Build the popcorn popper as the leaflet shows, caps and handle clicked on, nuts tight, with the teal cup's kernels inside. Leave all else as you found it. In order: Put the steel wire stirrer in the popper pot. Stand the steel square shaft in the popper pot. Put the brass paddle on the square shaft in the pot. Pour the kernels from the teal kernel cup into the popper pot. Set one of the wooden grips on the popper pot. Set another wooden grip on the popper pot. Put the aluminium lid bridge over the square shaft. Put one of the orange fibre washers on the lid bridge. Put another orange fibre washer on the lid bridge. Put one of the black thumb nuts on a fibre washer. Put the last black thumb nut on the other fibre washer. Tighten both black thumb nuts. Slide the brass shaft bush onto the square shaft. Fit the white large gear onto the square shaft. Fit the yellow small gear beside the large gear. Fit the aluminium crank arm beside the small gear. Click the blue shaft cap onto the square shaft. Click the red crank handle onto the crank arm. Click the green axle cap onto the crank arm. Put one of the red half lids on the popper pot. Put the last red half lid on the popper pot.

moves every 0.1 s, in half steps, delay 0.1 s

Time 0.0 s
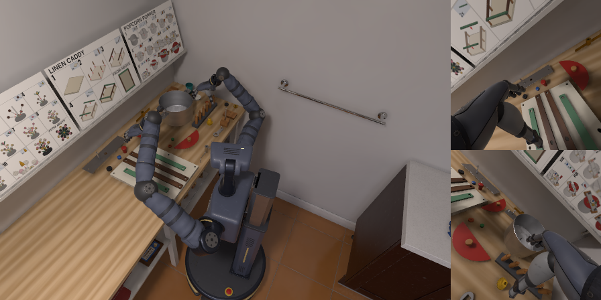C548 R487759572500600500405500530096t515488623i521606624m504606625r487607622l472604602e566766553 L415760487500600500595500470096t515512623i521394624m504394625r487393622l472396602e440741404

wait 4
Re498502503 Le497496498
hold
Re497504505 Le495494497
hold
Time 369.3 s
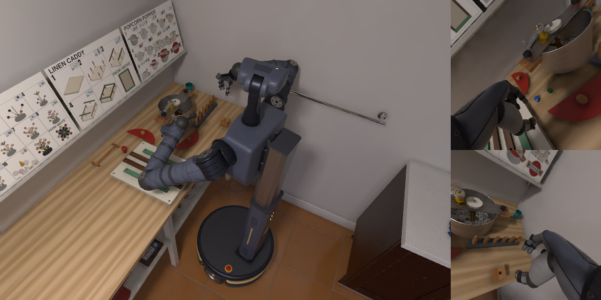C548 R517744578500600500456500590045t515517624i524577625m506577625r490540566l479539559e604707585 L448784517500600500577500436020t515478625i515429625m506457574r490460566l478460559e436760429

L514516490488492485500
L511518493492494490500
L508518495496498495500
L502512497498500496500
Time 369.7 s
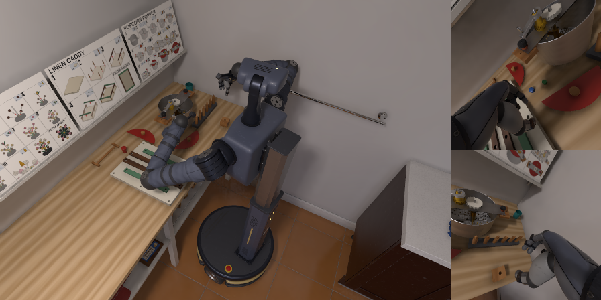C548 R517744578500600500456500590045t515517624i524577625m506577625r490540566l479539559e604707585 L451788514510599493579488440020t515478625i515429625m506457574r490460566l478460559e438763431

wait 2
L500500500
hold
Lt500501500i500498501m500500501
Lt499508501i501490502m499499512
Lt499520501i502479501m498487534
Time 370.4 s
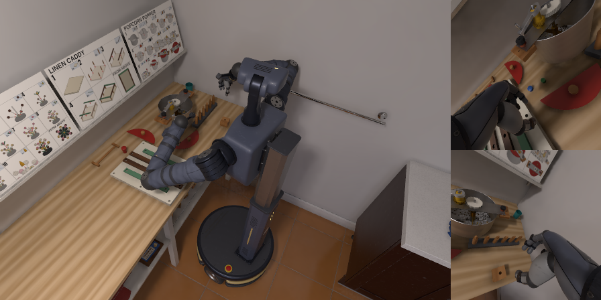C548 R517744578500600500456500590045t515517624i524577625m506577625r490540566l479539559e604707585 L451789514511599492579486440022t515479625i515427626m506457575r490460566l478460559e438763431

Lt500528499i505475499m499457546
Lt501525497i507478497m500446536
Lm502457515
L500500500i503494499m502475502
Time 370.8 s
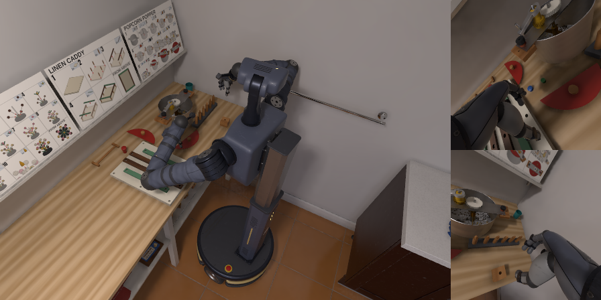C548 R517744578500600500456500590045t515517624i524577625m506577625r490540566l479539559e604707585 L451789514511599492579487440089t515508624i522398625m505410626r490460566l478460559e438763431

Lm501489499
hold
L497496501500498500500t500487501i500512501m500508499
L490490505498498496500t500483501i500515501m500512499
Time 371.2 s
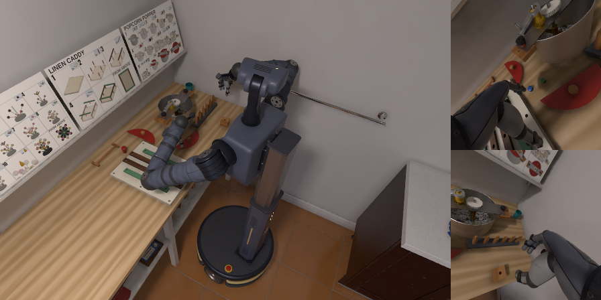C548 R517744578500600500456500590045t515517624i524577625m506577625r490540566l479539559e604707585 L451789514511599492579487440096t515511623i523395624m506394625r490460566l478460559e438763431

L482486510494496491500t499485501i500513500m500512500
L473490516491494488500t499487500i501512500m500513500
L470506519490494486500t500485500i501513500m500512500
L469526516490494486500t500487500i500512500m500512500
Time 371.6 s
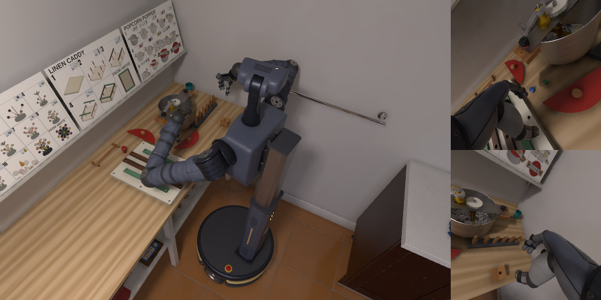C548 R517744578500600500456500590045t515517624i524577625m506577625r490540566l479539559e604707585 L447787517518598488580478444062t515491624i524415625m506412625r490460566l478460559e437761436

L475540513493494489500t500491500i500511500m500512500
L486542508497496493500t500498500i500505500m500510500e504504500
L493536503499498497500t500498500i500503500m500505500
L497526501t501500500i500501500m499500500
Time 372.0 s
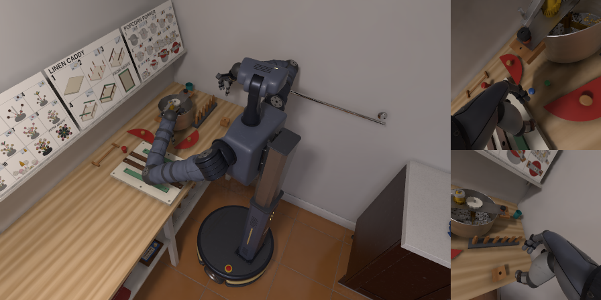C548 R517744578500600500456500590045t515517624i524577625m506577625r490540566l479539559e604707585 L443794519525595484580470448039t515480624i524427625m506425625r490460566l478460559e438761437

L500516500500500500500t500495499i499504499m500501499r500500499l501500499
Lt500499500i500501500m500501500r500500501l501501500
Lt500496500i500502500m500503500r500500499l500500499
Lt500501501i500499501m500501501r500500501l500500501
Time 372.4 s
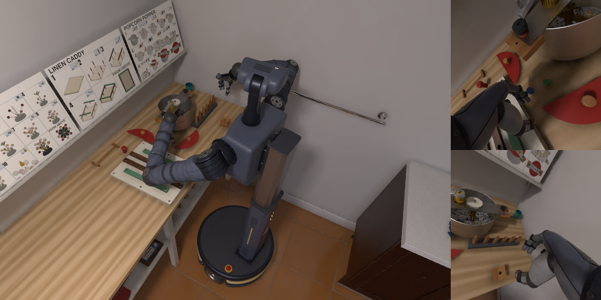C548 R517744578500600500456500590045t515517624i524577625m506577625r490540566l479539559e604707585 L443797519525595483580470448033t515477624i524429625m506428625r490460565l479461559e439762436

Lt500501500i500499500
L496502502501500503500
L489504510505500508500
L484506518509500515500
L477510526514498523500
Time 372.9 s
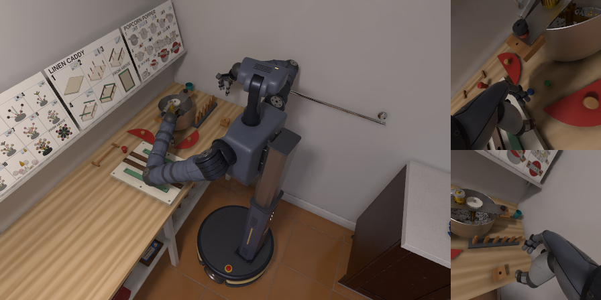C548 R517744578500600500456500590045t515517624i524577625m506577625r490540566l479539559e604707585 L441798521522597486581474447035t515478624i524428625m506428626r490460566l479461560e439762436

L475514529516498527500
L472522530518500528500
L477528526515500521500
L487534513509500512500
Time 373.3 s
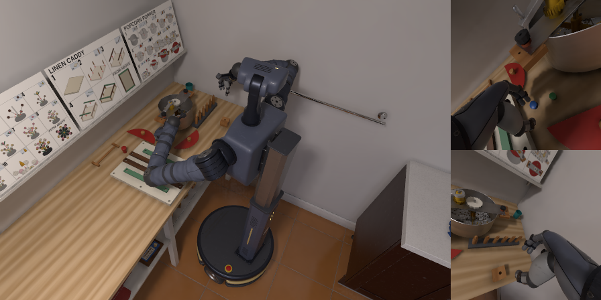C548 R517744578500600500456500590045t515517624i524577625m506577625r490540566l479539559e604707585 L436801527505600496584493446035t515478624i524428625m506428626r490460566l479461560e440764436

L495534504t500499500m500501500
L500526500t500493499i500503500m500504499r500500498l500500499
L500514500t500498500i500501500m500501500r500500499
L501506498t500493499i500503500m500504499r500500499l500500499
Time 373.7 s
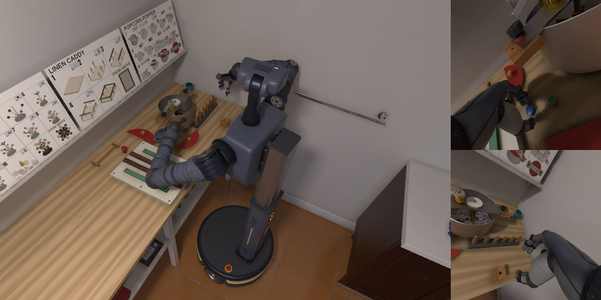C548 R517744578500600500456500590045t515517624i524577625m506577625r490540566l479539559e604707585 L434808529500600500584500446030t515475624i524429625m506430625r490460565l479461559e442767435

Lt500500501i500501500m500501500r500500501l500500501
Lt500494499i500504499m500504499r500500499l500500499
L500500500t500498500i500504500m500504500r500500501l500500501
Lt500497500
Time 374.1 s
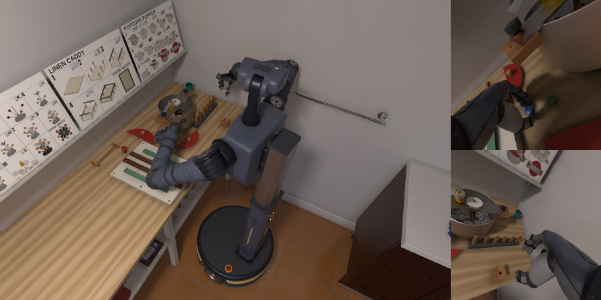C548 R517744578500600500456500590045t515517624i524577625m506577625r490540566l479539559e604707585 L434809529500600500584500446023t515471624i524432625m506433624r490460565l479461559e442767435

Li500503501m500503501
Lt500498501i500504501m500504501
Lt500497500i500505500m500504500
Lt500501500i500507500m500505500
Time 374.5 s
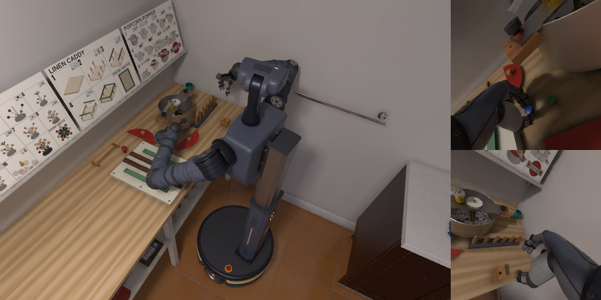C548 R517744578500600500456500590045t515517624i524577625m506577625r490540566l479539559e604707585 L434809529500600500584500446018t515470625i524436626m506438626r490460566l478461560e442767435

Lt500495499i500504499m500502499r500500499l500500499
Lt501487496i499505498m500504498r500500497l500500497
Lt502480494i498506497m500506497l501500497
Li498507497m500507497r500500497
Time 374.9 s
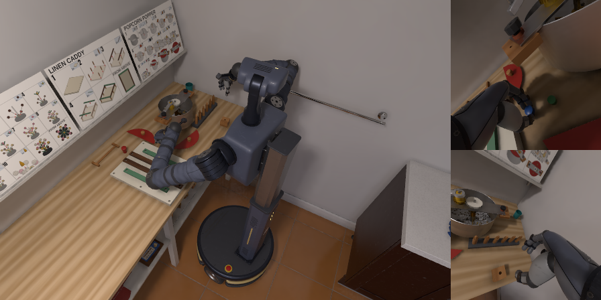C548 R517744578500600500456500590045t515517624i524577625m506577625r490540566l479539559e604707585 L434809529500600500584500446015t515469624i524439626m506439625r490460565l478461559e442767435

Li498509497m500508497r500500497l501499498
Li499510497r500500497l501500498
Lr500500497l500500498
Lr500500497l500500498
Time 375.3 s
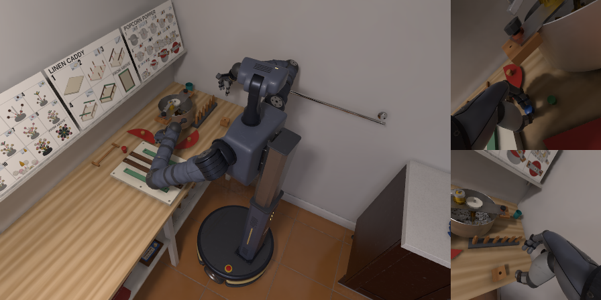C548 R517744578500600500456500590045t515517624i524577625m506577625r490540566l479539559e604707585 L434809529500600500584500446014t515468624i524438625m506439625r490460561l479460555e442767435

hold
L500492500r500499498l500499498
L500478500
L501456503e486482508
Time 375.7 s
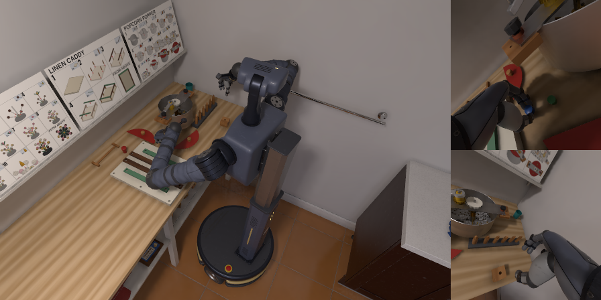C548 R517744578500600500456500590045t515517624i524577625m506577625r490540566l479539559e604707585 L434808529500600500584500446014t515468624i525439625m507439625r491460558l479460553e442767435

L500436504r499499498l500499498e481474512
L500418507500502500500e481468519
L503404514e482464529
L505394522500504500500r500498499e483458539
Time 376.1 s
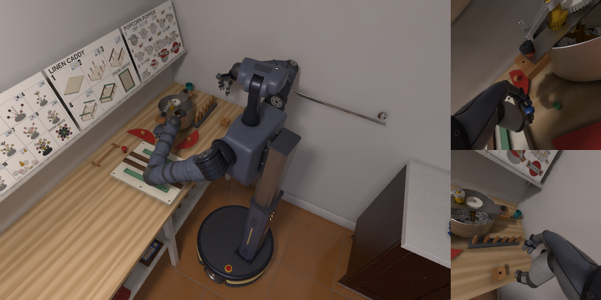C548 R517744578500600500456500590045t515517624i524577625m506577625r490540566l479539559e604707585 L434795530500600500584500446014t515468624i525439625m507439625r490459556l478459551e439762437

L505392529500506500500e487452548
L506396539500508500500e491448553
L511402551500510500500e495444561
L512412564500514500500e494428562
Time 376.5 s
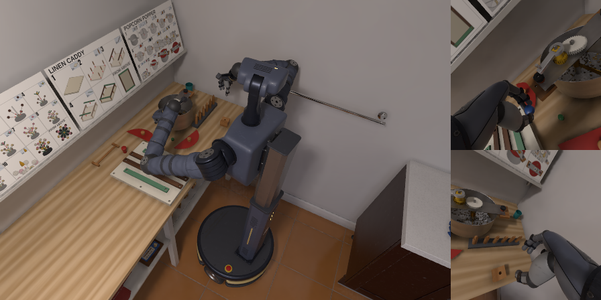C548 R517744578500600500456500590045t515517624i524577625m506577625r490540566l479539559e604707585 L435773536500600500582500442014t515468624i525439625m507439625r490457555l478458551e436752447

L514426577503516499500e502428565
L515448589503516499500e517444567
L518472600503520499500e533462572
L519488606503522499500e540466572
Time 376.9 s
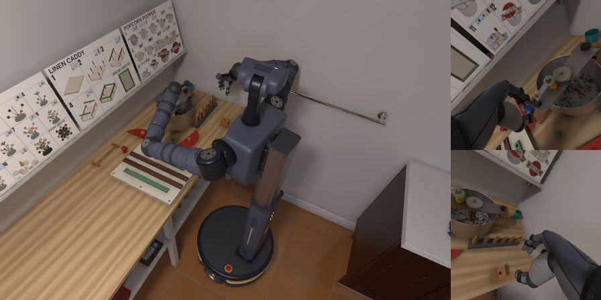C548 R517744578500600500456500590045t515517624i524577625m506577625r490540566l479539559e604707585 L438757552500600501575500434014t515468624i525439625m507439625r490457555l478458551e437738461

L519498606503522499500e539452566
L518508596504518500500t503483494m499508496e535444557
L514520579504516500500e532452543
L510532560504512500500e528470534
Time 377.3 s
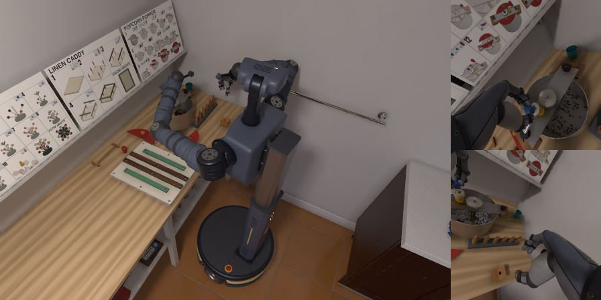C548 R517744578500600500456500590045t515517624i524577625m506577625r490540566l479539559e604707585 L443757576501600502563500422014t516468624i525439626m506440625r490457555l478458551e448725478

L504540543504508500500e521484523
L502538527503506499500e517498515
L501530514e509500508
L501520506e503502502
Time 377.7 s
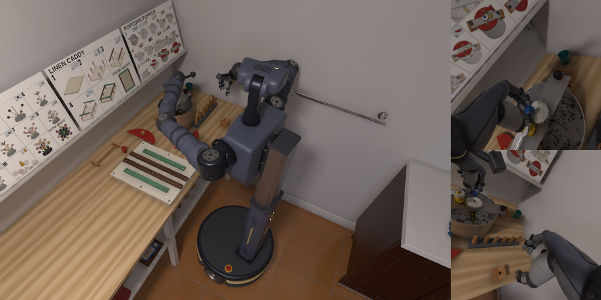C548 R517744578500600500456500590045t515517624i524577625m506577625r490540566l479539559e604707585 L444764585502600503558501418013t516468624i525438626m506440625r490457555l478458551e452723482

hold
L500502500
hold
hold
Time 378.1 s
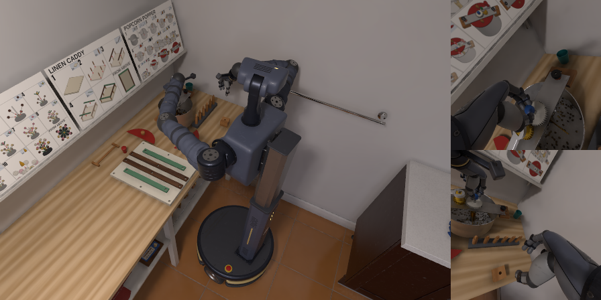C548 R517744578499600500456500590045t515517624i524577625m506577625r490540566l479539559e604707585 L444766585502600503558502418013t516468624i525438626m506440625r490457555l478458551e452723483

L500512500
L501522498501500503500e497500498
L501522498e497498498
L498514499e497494498
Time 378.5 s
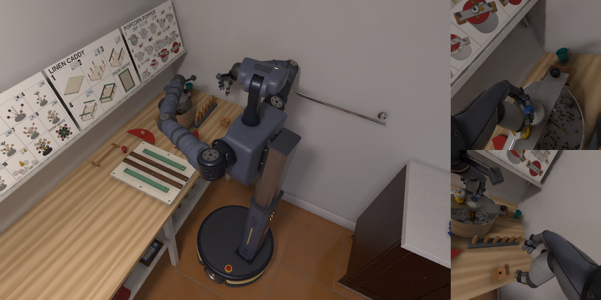C548 R517744578500600500456500590045t515517624i524577625m506577625r490540566l479539559e604707585 L444769585501600503558502418013t516468624i525438626m506440625r490457555l478458551e452724482

Le498496499
L498502499
hold
L500500500
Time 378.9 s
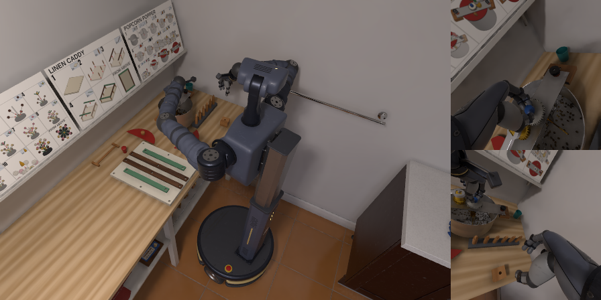C548 R517744578500600500456500590045t515517624i524577625m506577625r490540566l479539559e604707585 L444770585501600504558503418013t516468624i525438626m506440625r490457555l478458551e451723482

Lt501481493i497511496
L500506500t502475490i497514495m500511495
L500512500t502474490i497515495
L500516500
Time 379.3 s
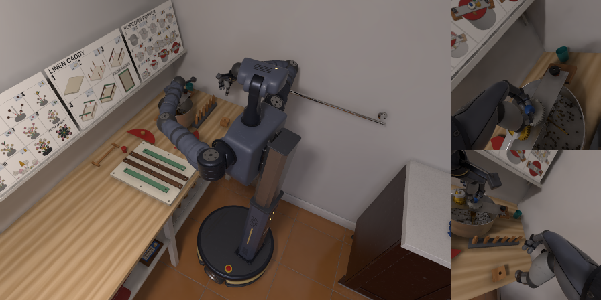C548 R517744578500600500456500590045t515517624i524577625m506577625r490540566l479539559e604707585 L444771585501600504558503418013t516467624i524438626m506440625r490457555l478458551e452724482

L501516498
L501520498
L498522499
L497522501
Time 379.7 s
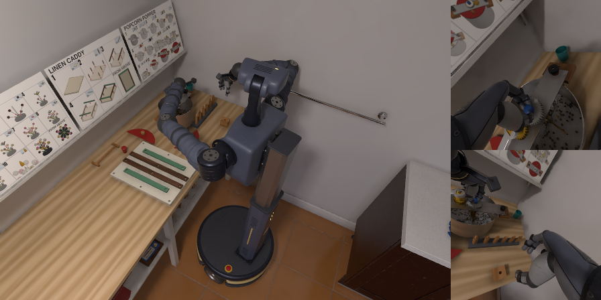C548 R518744578499600500456500590045t515517624i524577625m506577625r490540566l479539559e604707585 L444772585500600504558503418013t515467624i524439626m506440624r490457555l478458551e452724482

hold
hold
hold
L498514499
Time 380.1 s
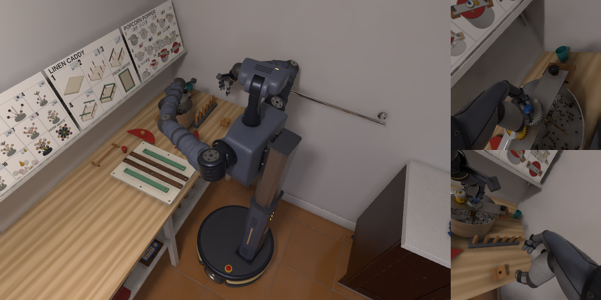C548 R518744577499600500456500590045t515517624i524577625m506577625r490540566l479539559e604707585 L444772585500600504557503418013t515467624i524439626m506440624r490457555l478458551e452724482

L498508499
L497504501
L498502499t502480493i498511496m500508497
Lt501493498i499504499m500503499
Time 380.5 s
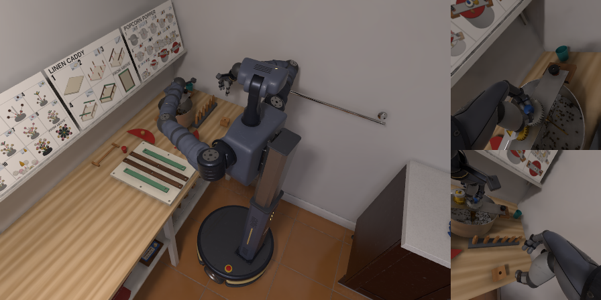C548 R517744578500600500456500590045t515517624i524577625m506577625r490540566l479539559e604707585 L444772585501600504558503418013t515468624i524439626m506440624r490457555l478458551e452724482

L499500497t500501500i500499500m500499500
Lt500502500i500498500m500498500
L500502500t500502500i500497500m500497500
Lt500503500i500496500m500496500
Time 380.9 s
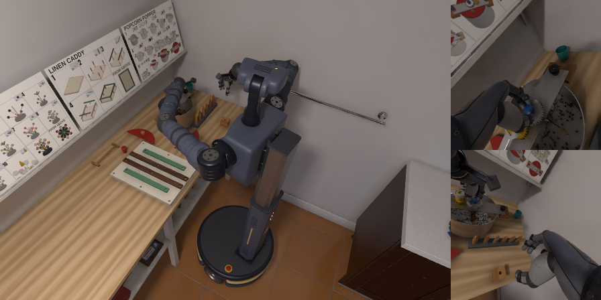C548 R517744578500600500456500590045t515517624i524577625m506577625r490540566l479539559e604707585 L444772585501600504558503418018t515471624i524436626m506438625r490457555l478458551e451724482

Lt500507500i500492500m500492501r500502504l500501504
Lt500508500i500494500r500501503l500501503
Lt500508500r500502506l501502505
Ll500500503
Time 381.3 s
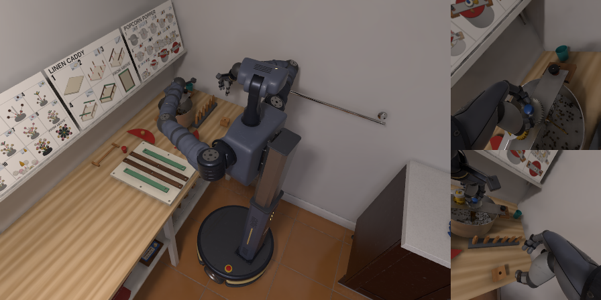C548 R517744578499600500456500590045t515517624i524577625m506577625r490540566l479539559e604707585 L444772585501600504558503418032t515477624i524429626m506431625r490458559l478459554e452724482

Lt499503500m500499500l500500503
Lt500499500r500500502l500500503
Lt500497500r500500502l500500502
Lr500500502
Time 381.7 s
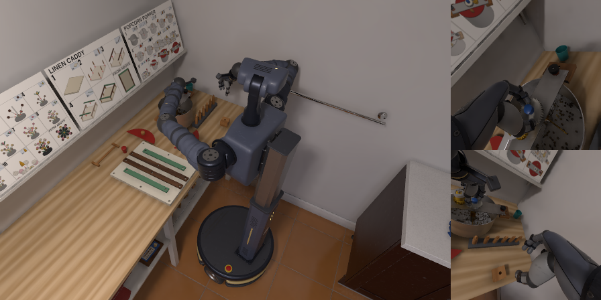C548 R517744578500600500456500590045t515517624i524577625m506577625r490540566l479539559e604707585 L444772585501600504558503418034t515479624i524429626m506430625r490460564l478460558e452724482

Lt500498500i500501500r500500502l501500501
Lr500500502
L500494500
L500482500l500501501
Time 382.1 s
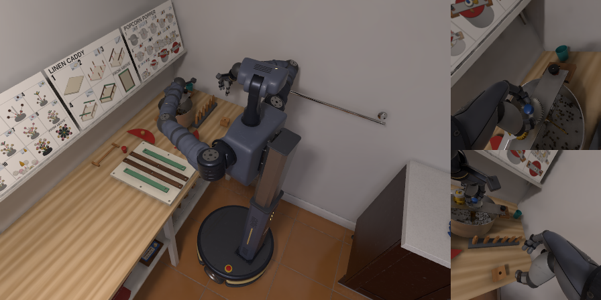C548 R517744578500600500456500590045t515517624i524577625m506577625r490540566l479539559e604707585 L444772585501600504558503418033t515477624i524430626m506430625r490460566l479460559e452724482

L498470503
L491470511
L487476520
L487494525
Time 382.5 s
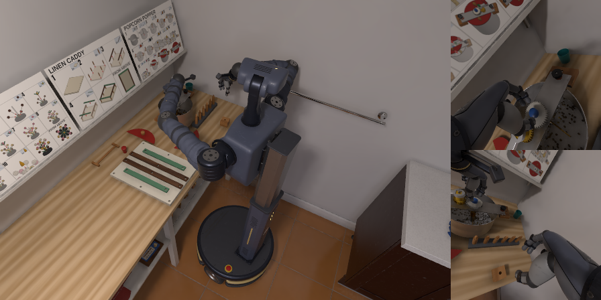C548 R517744578500600500456500590045t515517624i524577625m506577625r490540566l479539559e604707585 L443766587501600504558502418032t515477624i524430626m506430625r490460566l479461560e454721485

L488510519
L494518510
L496518502
L498518499
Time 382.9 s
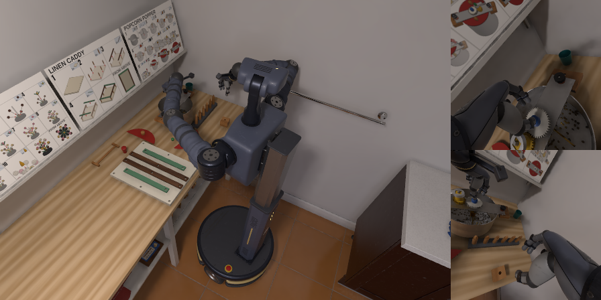C548 R517744578499600500456500590045t515517624i524577625m506577625r490540566l479539559e604707585 L441768590501600504557502418032t515477624i524430626m506430625r490460566l479461560e458722487

L497522498
L494522501t499501501
L492522502
L494522499
